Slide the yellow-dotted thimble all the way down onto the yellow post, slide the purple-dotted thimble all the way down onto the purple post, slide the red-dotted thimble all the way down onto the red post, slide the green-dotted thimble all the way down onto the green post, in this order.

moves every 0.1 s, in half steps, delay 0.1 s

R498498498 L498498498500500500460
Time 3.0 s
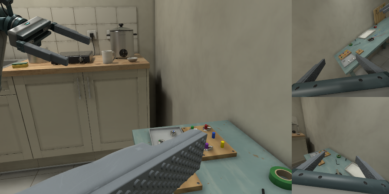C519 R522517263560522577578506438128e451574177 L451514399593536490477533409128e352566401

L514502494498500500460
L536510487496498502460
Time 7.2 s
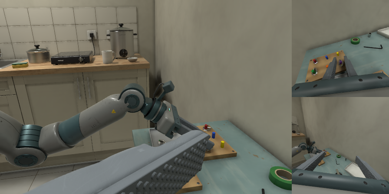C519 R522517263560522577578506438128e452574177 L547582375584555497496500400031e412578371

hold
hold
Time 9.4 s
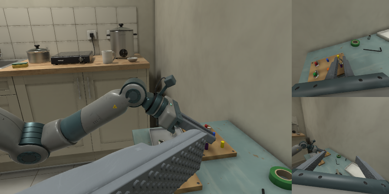C519 R522517263560522577578506438128e452574177 L549577375584554497496500400020e416576372

L562506511
L540510507e536484483
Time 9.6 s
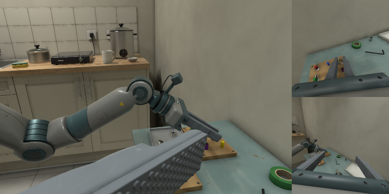C519 R522517263560522577578506438128e452574176 L555577376584555496496500400020e420573372

L518508504
hold
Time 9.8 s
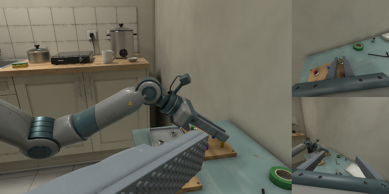C519 R522517263560522577578506438128e452574177 L559578377584555496496500400020e424572371

L500500500
hold
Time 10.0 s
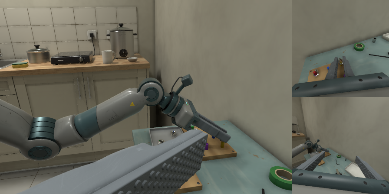C519 R522517263560522577578506438128e452574177 L560578377584554497496500400020e424572370

hold
hold
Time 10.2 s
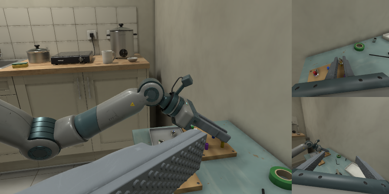C519 R522517263560522577578506438128e452574177 L560578377584554497496500400020e424572370

L498504500
L498510500
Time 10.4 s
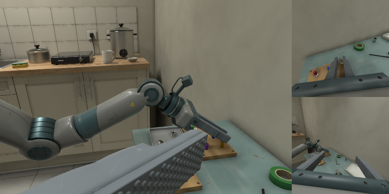C519 R522517263560522577578506438128e452574177 L560578377584554497496500400020e424572370

L498516500
L498518500
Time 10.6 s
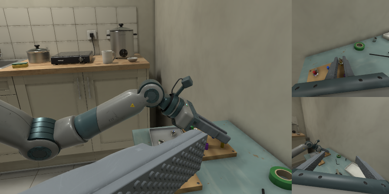C519 R522517263560522577578506438128e451574176 L560580377584554497496500400020e424572370

L498520500
L498522498
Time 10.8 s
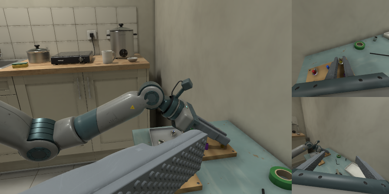C519 R522517263560522577578506438128e451574176 L560581377584554497496500400020e424572370

L498518498
L498514498
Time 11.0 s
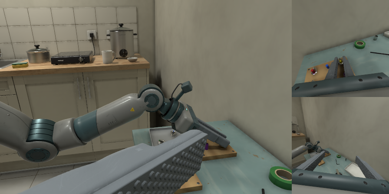C519 R522517263560522577578506438128e452574176 L560583377584554497496500400020e423573369

hold
hold
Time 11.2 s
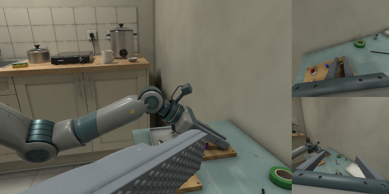C519 R522517263560522577578506438128e452574176 L560584377584554497496500400020e423573369

hold
hold
L498496498500500500511
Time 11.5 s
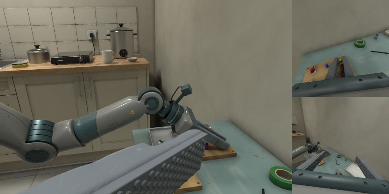C519 R522517263560522577578506438128e452574176 L560585377584554497496500400020e423573369

L498490498
L498474498
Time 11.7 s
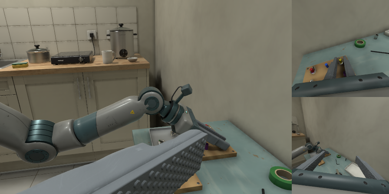C519 R522517263560522577578506438128e452574176 L560585377584554497496500400031e423573369

L498456504
L494450522
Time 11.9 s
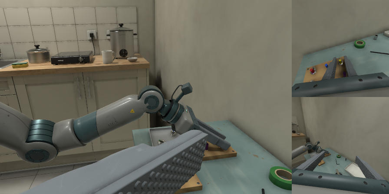C519 R522517263560522577578506438128e451574176 L560584377584554497496500400031e423573369

L491454544
L487464570
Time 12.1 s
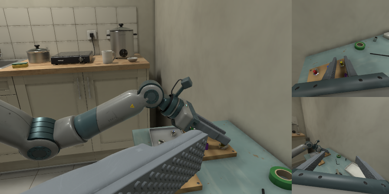C519 R522517263560522577578506438128e452574176 L560579379584554497496501400031e424572370

L483476592
L480486604e491472552
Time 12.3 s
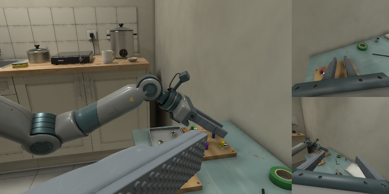C519 R522517263560522577578506438128e451574176 L559577383584554497496501400031e424570374

L480494608e491472548
L481506592
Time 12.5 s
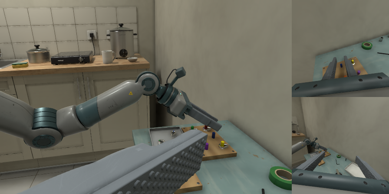C519 R522517263560522577578506438128e452574176 L557576393584555497496500400031e423568378

L487518570
L491534542
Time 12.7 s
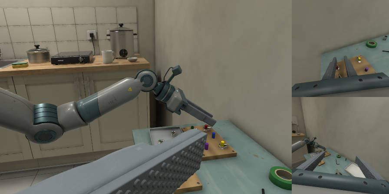C519 R522517263560522577578506438128e452574176 L557576399584554497496500400031e421566382

L494548520
L496544506
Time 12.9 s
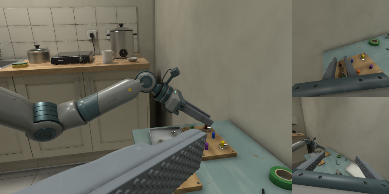C519 R522517263560522577578506438128e452574176 L556578404584554496496500400031e421565383

L498532500
hold
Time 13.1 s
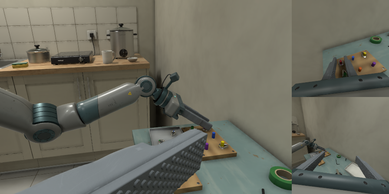C519 R522517263560522577578506438128e452574176 L556583405584554497496500400031e420566383

L498506498
hold
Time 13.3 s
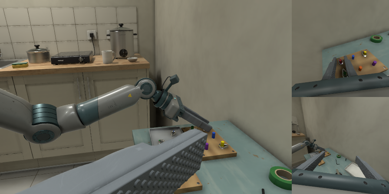C519 R522517263560522577578506438128e452574176 L556585405584554497496500400031e419566383

hold
hold
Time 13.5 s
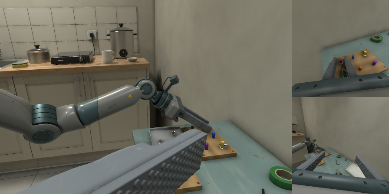C519 R522517263560522577578506438128e452574176 L556585405584554497496500400031e419566383

L498498498500500500469
hold
hold
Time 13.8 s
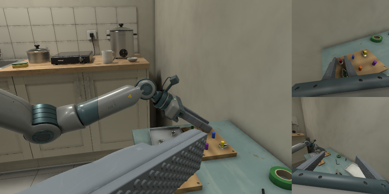C519 R522517263560522577578506438128e452574177 L556585405584554497496500400021e419566383

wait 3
L498486498
L498474498
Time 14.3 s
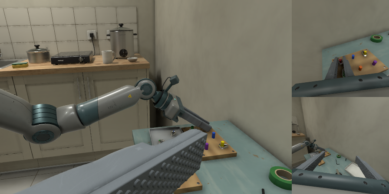C519 R522517263560522577578506438128e452574177 L556585405584554497496500400020e419566383

L498460498
L498452496
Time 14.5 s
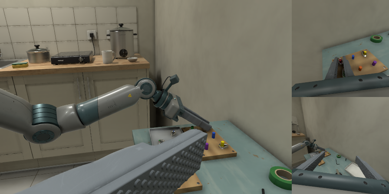C519 R522517263560522577578506438128e452574176 L556584405584554497496500400020e419566383

L494452478
L487458454
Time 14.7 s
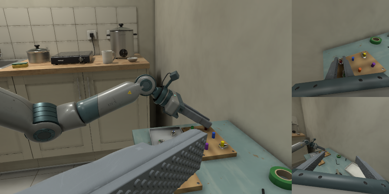C519 R522517263560522577578506438128e452574176 L556581405584554497496500400020e420565384

L477472418e490530470
L468484388e483546454
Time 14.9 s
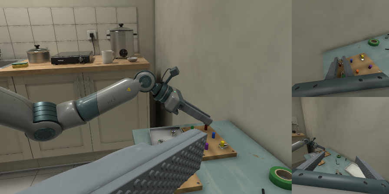C519 R522517263560522577578506438128e452574176 L555577402584555497496500400020e420565384

L462498371
L462508369
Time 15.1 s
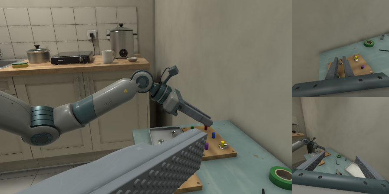C519 R522517263560522577578506438128e452574176 L553576397584555497496501400020e418569381

R498498498 L470516396
L481518432
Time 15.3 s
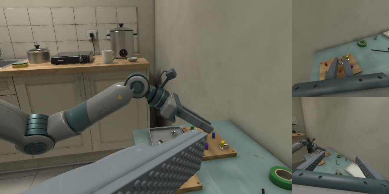C519 R522517263560522577578506438128e452574176 L550576384584555497496501400020e416574376

hold
L496506488
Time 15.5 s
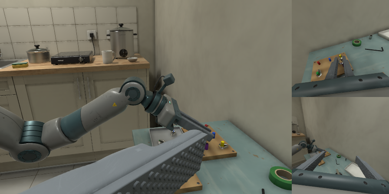C519 R522517263560522577578506438128e452574176 L548578377584554497496501400020e414577373

hold
hold
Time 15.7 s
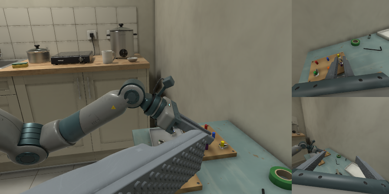C519 R522517263560522577578506438128e452574176 L547578375584554497496501400020e414577372

hold
L498504498
L498510498
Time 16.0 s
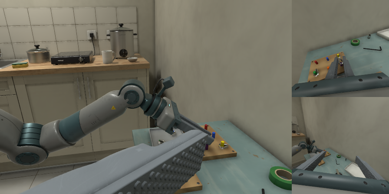C519 R522517263560522577578506438128e452574176 L547579375584554497496500400020e414577372

L498516498
L498520500
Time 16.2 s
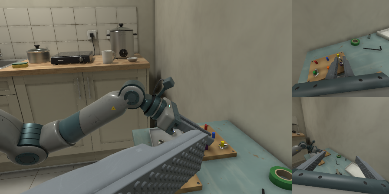C519 R522517263560522577578506438128e452574176 L547579375584554497496500400020e413577372

L498522500
L498524498
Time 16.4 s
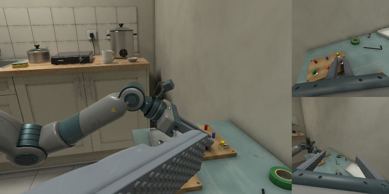C519 R522517263560522577578506438128e452574176 L547581375584554497496501400020e413578371

L498518498
L498512498
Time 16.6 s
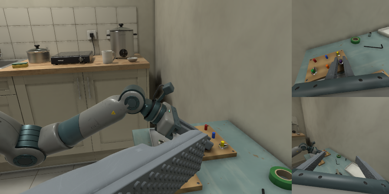C519 R522517263560522577578506438128e452574176 L547583375584555497496500400020e412578371

hold
hold
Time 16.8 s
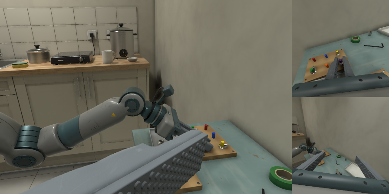C519 R522517263560522577578506438128e452574176 L547584375584554497496500400020e412579371

hold
hold
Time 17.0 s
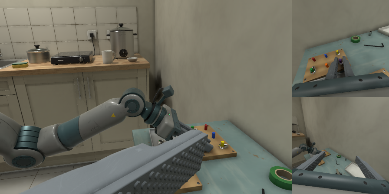C519 R522517263560522577578506438128e452574176 L547585375584554497496501400020e412579371

L498496498500500500511
L498490498
L498472498
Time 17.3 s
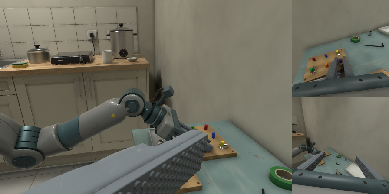C519 R522517263560522577578506438128e452574176 L547585375584554497496500400028e412579371

L498454504
L496448522
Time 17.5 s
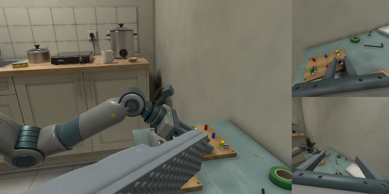C519 R522517263560522577578506438128e452574176 L547584375584555497496500400031e412579371

L491452544
L487466570
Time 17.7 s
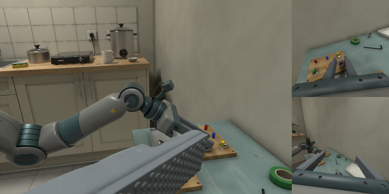C519 R522517263560522577578506438128e452574176 L547581375584554497496501400031e413577372

L481476592e491474550
L480488604e487472552
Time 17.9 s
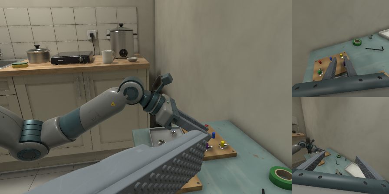C519 R522517263560522577578506438128e452574176 L546577381584554497496501400031e413575376

L480494606e485474550
L481506592e485478540
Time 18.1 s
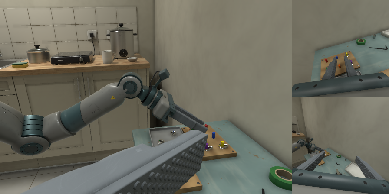C519 R522517263560522577578506438128e452574176 L545576389584555497496500400031e412573380

L485518570
L491536542
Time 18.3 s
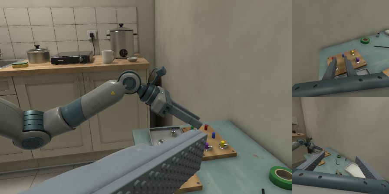C519 R522517263560522577578506438128e452574176 L544576397584555497496500400031e410571384

L494548522500500500500
L498544506
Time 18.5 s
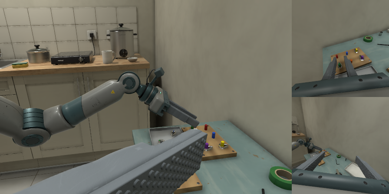C519 R522517263560522577578506438128e452574176 L543578402584554497496500400031e408571386

L498532500
L498516498
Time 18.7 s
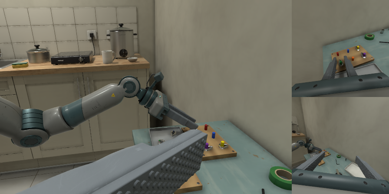C519 R522517263560522577578506438128e452574176 L543583403584554496496500400031e408571385

hold
hold
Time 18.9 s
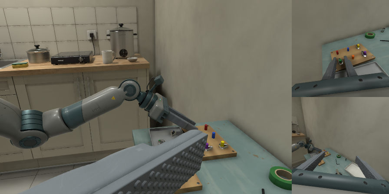C519 R522517263560522577578506438128e452574176 L543584403584555496496500400031e407572385

hold
L498498498500500500469
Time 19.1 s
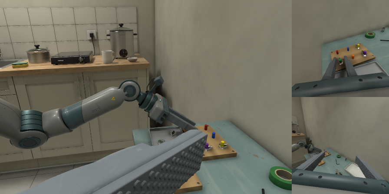C519 R522517263560522577578506438128e452574176 L543585403584555496496500400031e407572385

hold
hold
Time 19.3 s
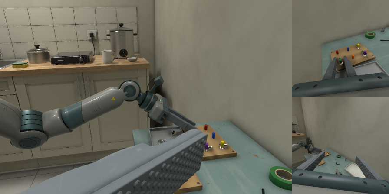C519 R522517263560522577578506438128e452574176 L543585403584555497496500400020e407572385

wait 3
L498486498
L498474498
